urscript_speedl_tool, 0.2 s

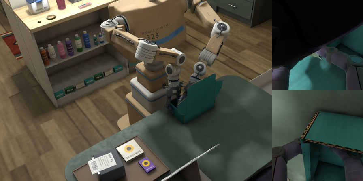R 97 1172 1218, -5 94 -34, 81 24 54, 5, tips 0 -14 145, 0 8 144. L 135 1120 1168, -48 63 -61, 54 76 36, 2, tips 0 5 141, 0 -14 147. Base. Camera 1196, -6 64 77, 100 9 0

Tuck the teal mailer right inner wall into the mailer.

speedl(in_tool([0.000, 0.000, 0.000, 0.00, 0.00, 0.00]), a=5) # right
rq_move(255) # right
set_thumb([0.000, 0.000, 0.000]) # right
set_index([0.000, 0.000, 0.000]) # right
speedl(in_tool([0.000, 0.010, 0.001, 0.00, 0.00, 0.00]), a=5) # left
rq_move(157) # left
set_thumb([0.000, 0.000, 0.000]) # left
set_index([0.000, 0.000, 0.000]) # left
set_base([0.000, 0.000, 0.00])
